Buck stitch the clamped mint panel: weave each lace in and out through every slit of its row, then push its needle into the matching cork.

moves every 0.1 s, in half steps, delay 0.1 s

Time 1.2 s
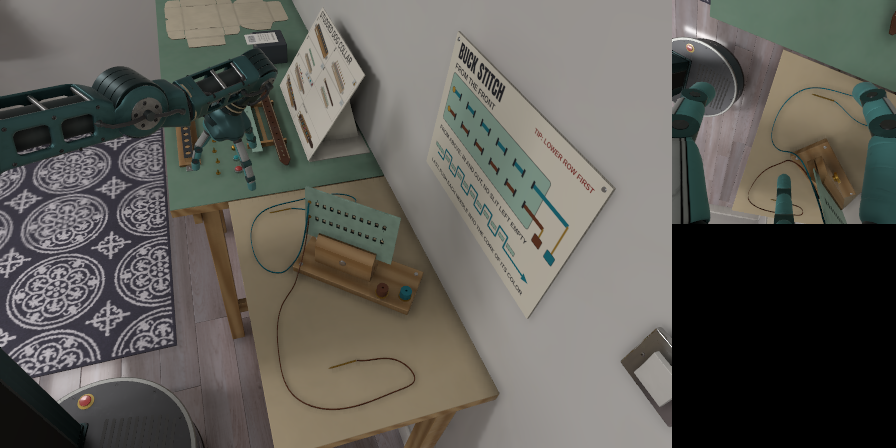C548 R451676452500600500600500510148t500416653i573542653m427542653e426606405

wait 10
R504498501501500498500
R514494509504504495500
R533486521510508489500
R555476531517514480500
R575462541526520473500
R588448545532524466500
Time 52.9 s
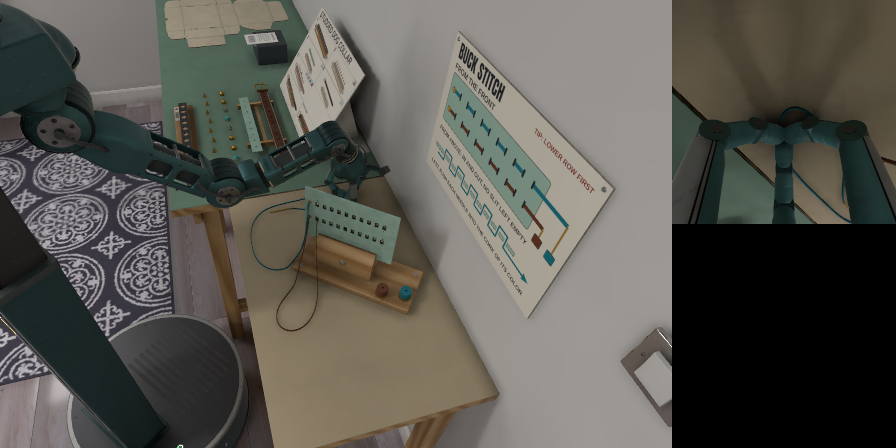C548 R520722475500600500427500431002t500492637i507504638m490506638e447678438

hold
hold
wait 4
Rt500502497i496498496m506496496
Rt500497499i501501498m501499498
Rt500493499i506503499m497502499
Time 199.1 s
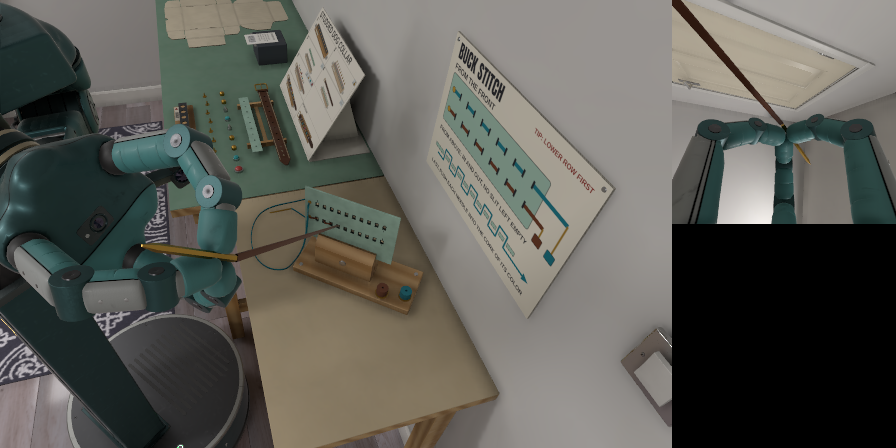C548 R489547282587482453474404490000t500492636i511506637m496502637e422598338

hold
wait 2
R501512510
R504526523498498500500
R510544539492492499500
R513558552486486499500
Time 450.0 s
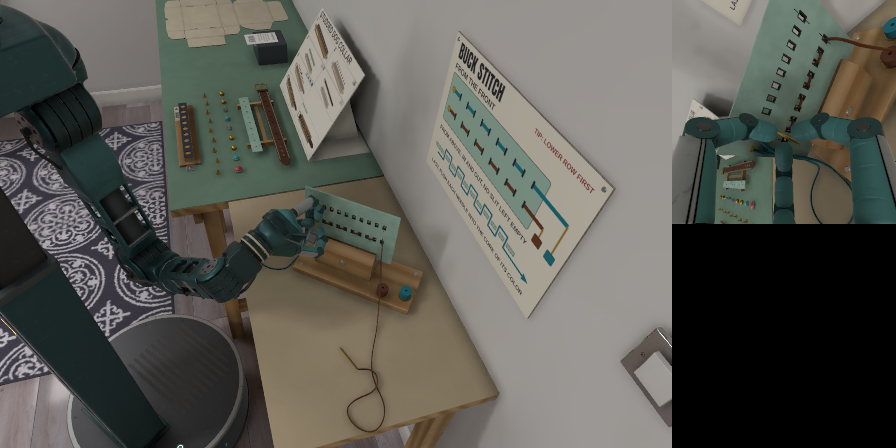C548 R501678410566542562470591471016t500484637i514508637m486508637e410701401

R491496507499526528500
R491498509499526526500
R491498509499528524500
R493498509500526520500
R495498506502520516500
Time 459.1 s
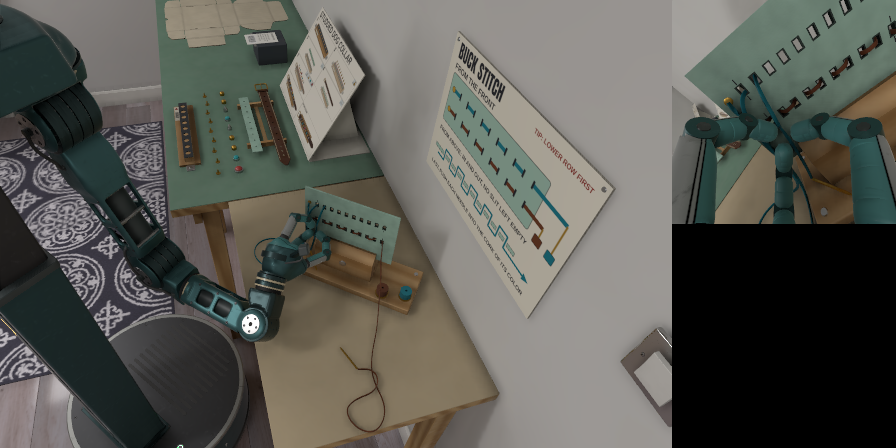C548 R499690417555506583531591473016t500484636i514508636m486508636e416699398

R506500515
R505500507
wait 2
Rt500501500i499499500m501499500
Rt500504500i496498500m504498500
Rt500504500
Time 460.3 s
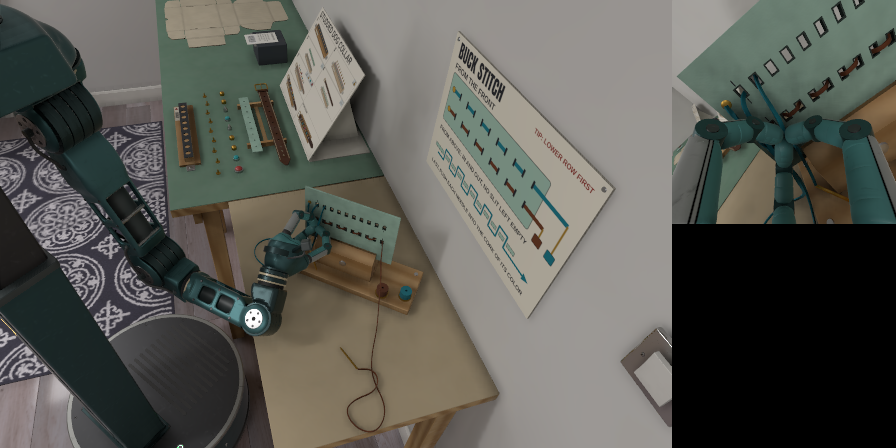C548 R500690420555506583531591473003t500490636i509505637m492505637e416699400

Rt500505500i495497500m505497500
Rt500501499i494497499m506497499
Rt500503497i496497496m504498496
Rt500506496i493496494m507496494
Ri492496493m507496493
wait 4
R497496492
R492488481
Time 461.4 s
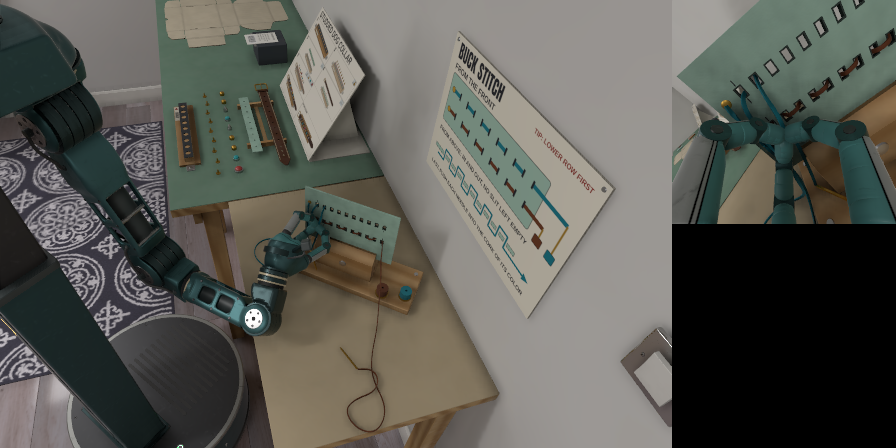C548 R500690420555506583531591473000t500492638i508504639m494503639e416699400

R488484477498500502500
R488484477
R490482481495504508500
R492478485493508513500
R489472487490510519500
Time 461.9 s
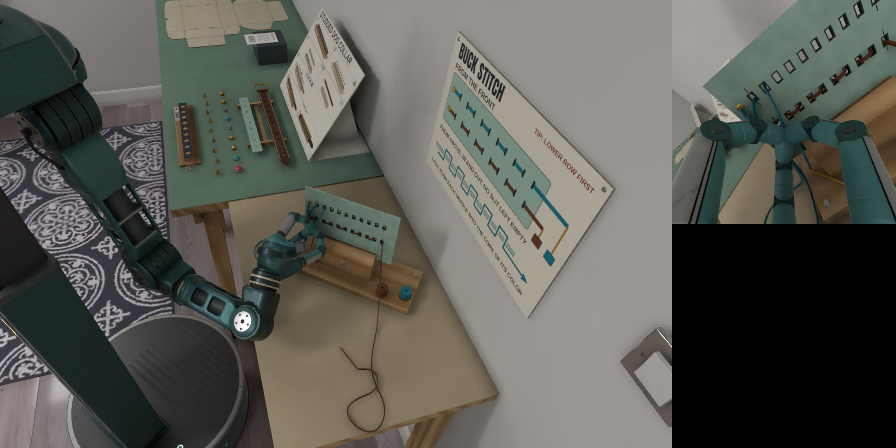C548 R498686414557511582526592470000t500492638i508504639m494503639e415700398

R486466482488512523500
R486462480485514527500
R486460478483514526500
R491456475483514526500
R495454469485514525500
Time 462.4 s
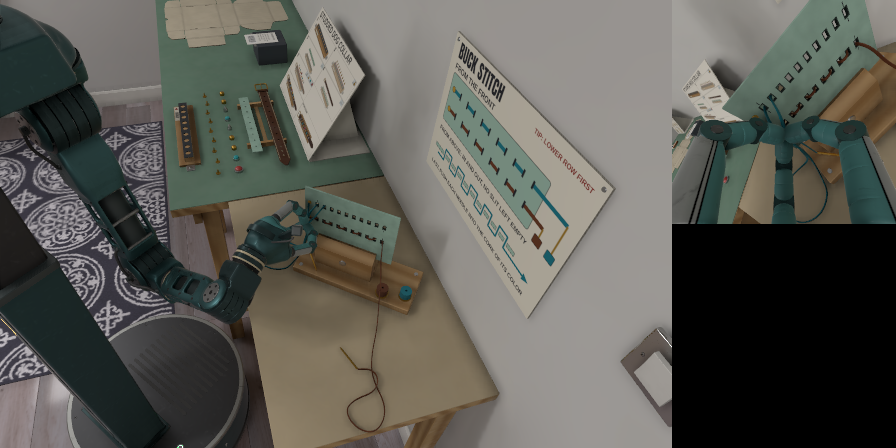C548 R494677409561535572502590456000t500492638i508504639m494503639e412700397

R497458470488514523500
R497464474490512519500
R498472482492508515500
R497480488493506511500
R499490492
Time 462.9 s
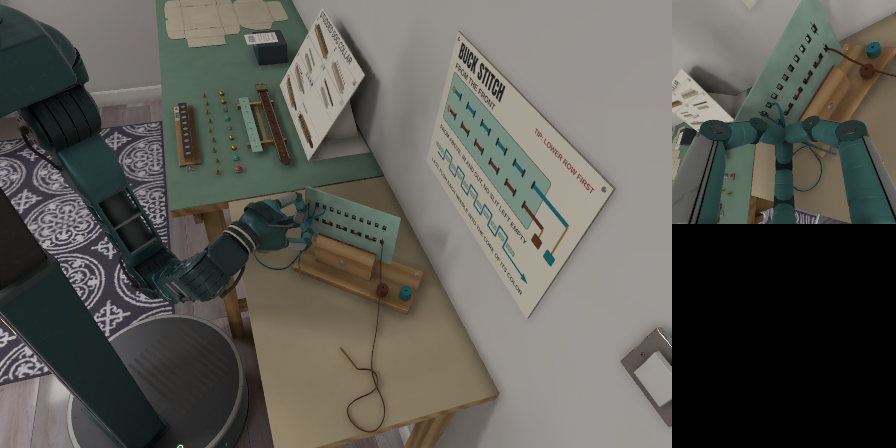C548 R494668402560552561481583448000t500493637i508504639m494503639e418697390

hold
hold
hold
hold
hold
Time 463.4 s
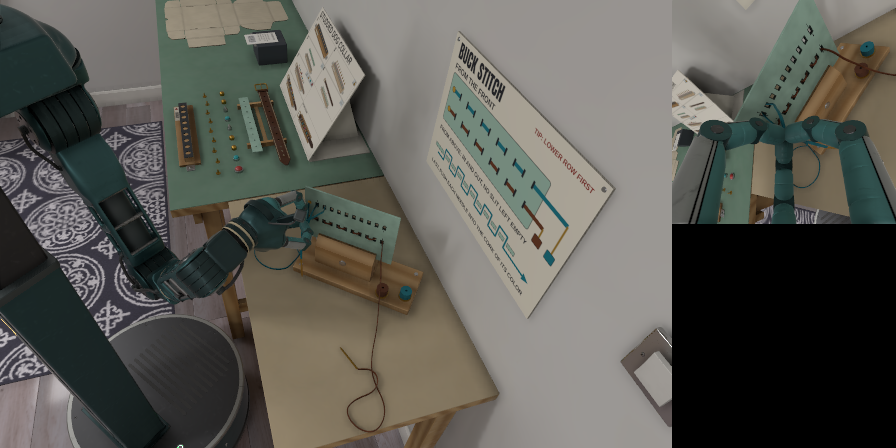C548 R494668401559554560479582447000t500493637i508504639m494503639e419696389

hold
hold
hold
hold
hold
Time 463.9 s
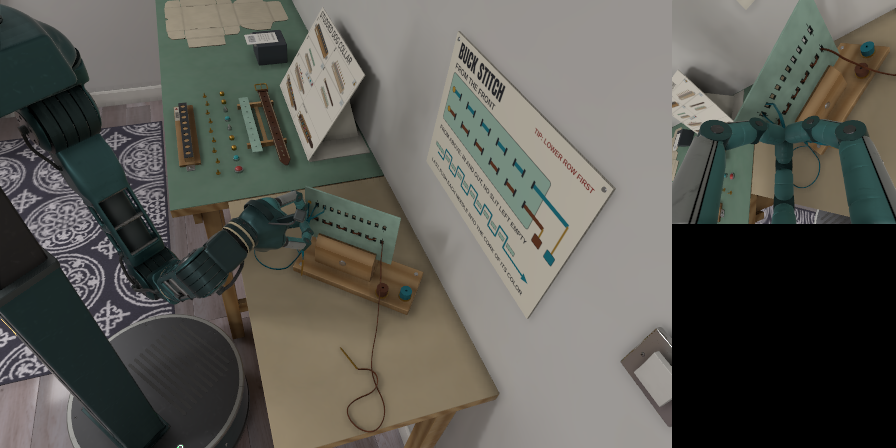C548 R494668401559554560479582447000t500493637i508504639m494503639e419696389

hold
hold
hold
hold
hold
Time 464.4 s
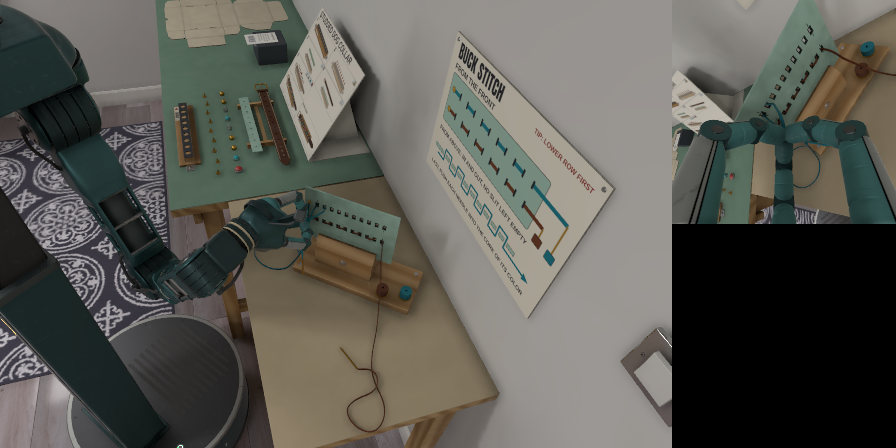C548 R494668401559554560479582447000t500493637i508504639m494503639e419696389

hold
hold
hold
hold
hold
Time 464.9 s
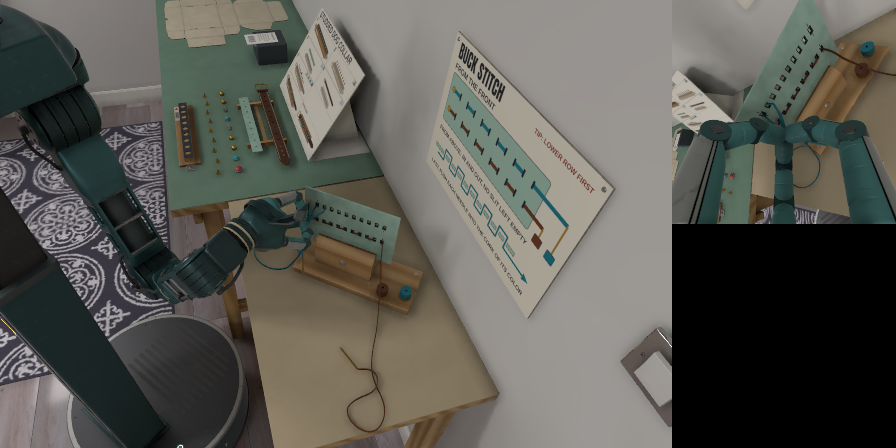C548 R494668401559554560479582447000t500493637i508504639m494503639e419696389

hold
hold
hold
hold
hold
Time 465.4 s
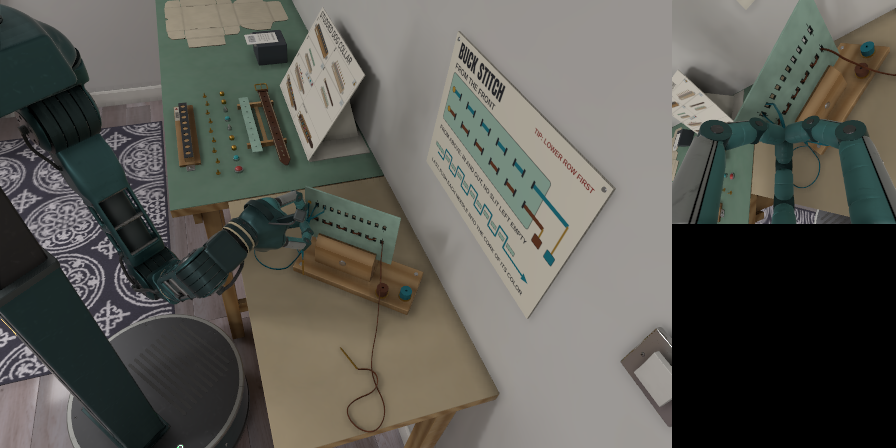C548 R494668401559554560479582447000t500493637i508504639m494503639e419696389

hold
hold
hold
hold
R499502492497502506500
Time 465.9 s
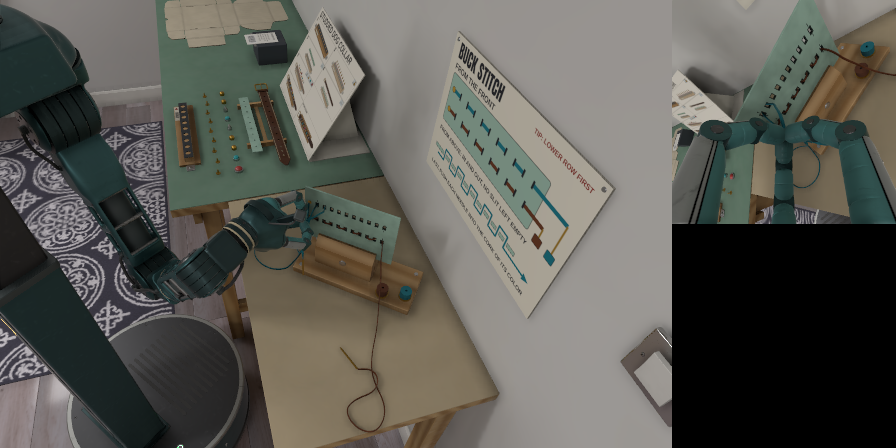C548 R494668401559554560479582447000t500493637i508504639m494503639e419696389

R496504483495504512500
R494504479493506513500
R494506477491508513500
R492506477490508515500
R492506477490508515500
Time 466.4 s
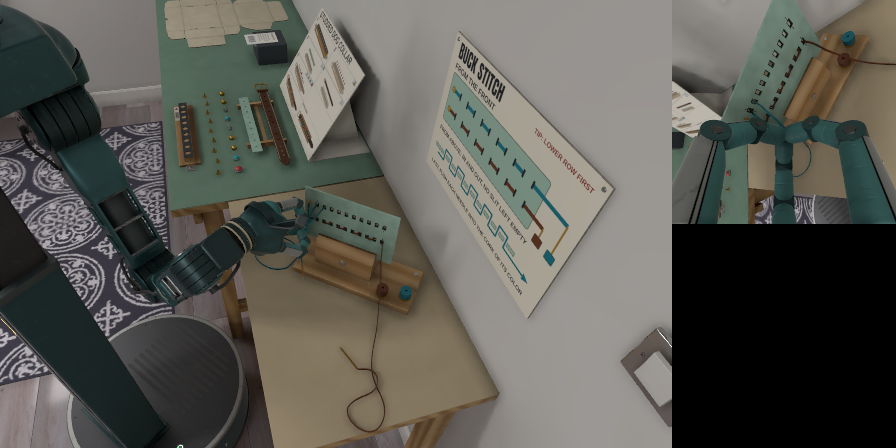C548 R492669396556563553468576444000t500493637i508504639m494503639e421694386

R492506477490508515500
R492506477490508515500
R492506477490510515500
R492504477490510515500
R492504479490508515500
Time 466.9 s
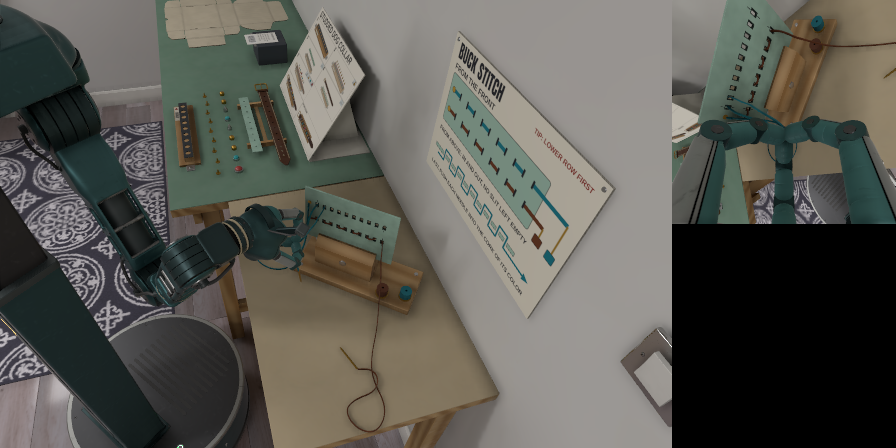C548 R490671390550575543453566441000t500493637i508504639m494503639e423692383

R492504479492508515500
R492504479492508515500
R490504481490508515500
R490504481490508515500
R490504481490508515500
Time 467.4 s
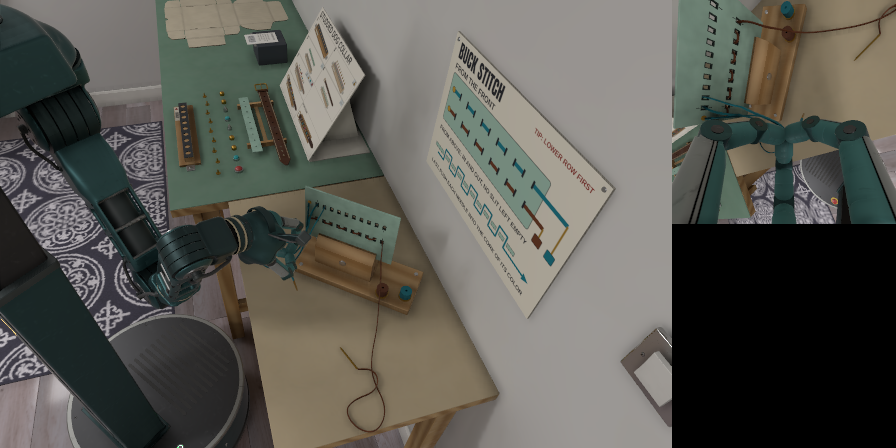C548 R488673384542584533441553440000t500493637i508504639m494503639e426689379

R488504483490508515500
R488504483490508515500
R490502485493506511500
R493500489495504510500
R494500495
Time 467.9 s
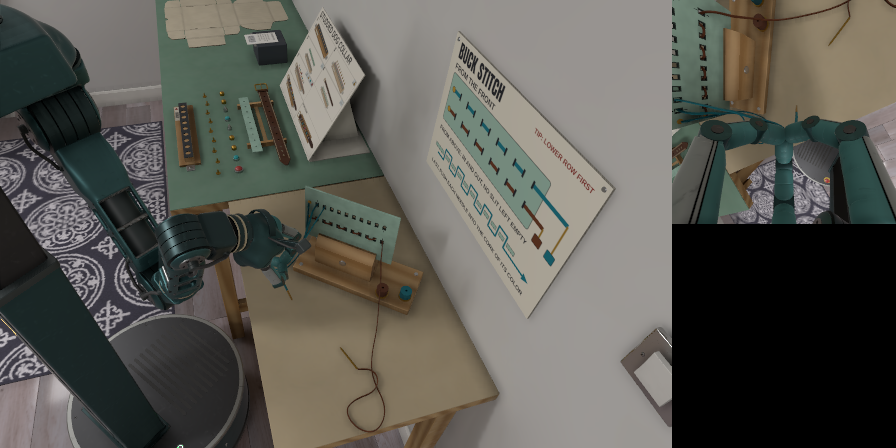C548 R484674379533591524431541441000t500493637i508504639m494503639e429686377

R498502498
R502512500
R504520500
R506524501
R508526501
